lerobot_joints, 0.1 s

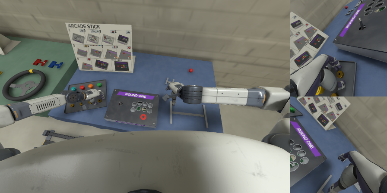R joints 56 59 -93 133 18 -70 80, 412 -174 163, 0 0 -100, 99 14 0, 95, tips 15 -9 124, 23 101 126, 6 102 126, -10 40 66, -21 39 60. L joints 48 63 -93 89 90 -14 -27, 476 321 19, 0 0 -100, -74 67 0, 38, tips 15 -20 124, 24 -73 125, 6 -73 125, -10 -40 66, -22 -39 60. Torso joints 777. Base. Head -3 62. Camera 114 -3 729, 47 -2 -88, -5 -100 0
{"right_j1.pos": 56.2, "right_j2.pos": 58.7, "right_j3.pos": -92.9, "right_j4.pos": 132.8, "right_j5.pos": 18.2, "right_j6.pos": -69.8, "right_j7.pos": 80.1, "right_grip.pos": 99, "right_thumb_x.pos": 15.1, "right_thumb_y.pos": -8.7, "right_thumb_z.pos": 124.1, "right_index_x.pos": 23.2, "right_index_y.pos": 100.5, "right_index_z.pos": 126.0, "right_middle_x.pos": 6.4, "right_middle_y.pos": 102.0, "right_middle_z.pos": 125.5, "right_ring_x.pos": -9.6, "right_ring_y.pos": 40.1, "right_ring_z.pos": 65.7, "right_little_x.pos": -21.4, "right_little_y.pos": 39.3, "right_little_z.pos": 59.8, "left_j1.pos": 48.4, "left_j2.pos": 63.4, "left_j3.pos": -93.0, "left_j4.pos": 88.6, "left_j5.pos": 89.6, "left_j6.pos": -14.4, "left_j7.pos": -27.1, "left_grip.pos": 39, "left_thumb_x.pos": 15.2, "left_thumb_y.pos": -20.4, "left_thumb_z.pos": 124.2, "left_index_x.pos": 23.6, "left_index_y.pos": -72.9, "left_index_z.pos": 125.3, "left_middle_x.pos": 6.0, "left_middle_y.pos": -73.4, "left_middle_z.pos": 125.3, "left_ring_x.pos": -10.0, "left_ring_y.pos": -40.4, "left_ring_z.pos": 66.1, "left_little_x.pos": -21.5, "left_little_y.pos": -38.6, "left_little_z.pos": 59.6, "t1.pos": 776.5, "forward.pos": 0.0, "left.pos": 0.0, "turn_left.pos": 0.0, "pan.pos": -2.9, "tilt.pos": 61.9}

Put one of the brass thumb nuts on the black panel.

{"right_j1.pos": 56.2, "right_j2.pos": 58.7, "right_j3.pos": -92.9, "right_j4.pos": 132.8, "right_j5.pos": 18.2, "right_j6.pos": -69.8, "right_j7.pos": 80.1, "right_grip.pos": 99, "right_thumb_x.pos": 15.2, "right_thumb_y.pos": -8.2, "right_thumb_z.pos": 124.5, "right_index_x.pos": 23.3, "right_index_y.pos": 102.3, "right_index_z.pos": 126.1, "right_middle_x.pos": 6.4, "right_middle_y.pos": 102.2, "right_middle_z.pos": 125.5, "right_ring_x.pos": -9.7, "right_ring_y.pos": 40.0, "right_ring_z.pos": 65.6, "right_little_x.pos": -21.1, "right_little_y.pos": 39.3, "right_little_z.pos": 59.5, "left_j1.pos": 48.4, "left_j2.pos": 63.4, "left_j3.pos": -93.0, "left_j4.pos": 88.7, "left_j5.pos": 89.5, "left_j6.pos": -14.3, "left_j7.pos": -27.0, "left_grip.pos": 20, "left_thumb_x.pos": 15.2, "left_thumb_y.pos": -32.4, "left_thumb_z.pos": 124.2, "left_index_x.pos": 23.6, "left_index_y.pos": -60.9, "left_index_z.pos": 125.3, "left_middle_x.pos": 6.0, "left_middle_y.pos": -61.5, "left_middle_z.pos": 125.3, "left_ring_x.pos": -10.0, "left_ring_y.pos": -40.8, "left_ring_z.pos": 66.2, "left_little_x.pos": -21.2, "left_little_y.pos": -38.6, "left_little_z.pos": 59.6, "t1.pos": 776.5, "forward.pos": 0.0, "left.pos": -0.1, "turn_left.pos": 0.0, "pan.pos": -2.9, "tilt.pos": 61.9}
